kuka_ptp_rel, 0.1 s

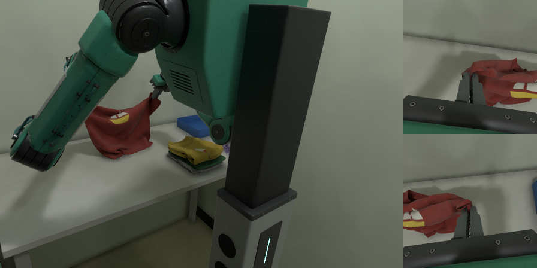R joints 16 -9 -7 108 -4 -90 1, 632 -126 242, 56 13 -82, 12 -99 -7, 3. L joints 24 28 -29 111 19 -86 32, 631 221 248, 59 -2 -81, -4 -100 0, 3. Torso joints 809. Base. Camera -491 524 603, 70 -60 -38, -62 -78 9

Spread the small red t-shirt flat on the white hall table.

R: PTP_REL {A1 -0.01, A2 0.03, A3 -0.07, A4 -0.13, A5 0.00, A6 0.14, A7 0.08}
R: GRIP(0.0)
L: PTP_REL {A1 -0.04, A2 0.04, A3 0.00, A4 -0.13, A5 0.01, A6 0.18, A7 -0.03}
L: GRIP(0.0)
SET_torso({t1 8.3})
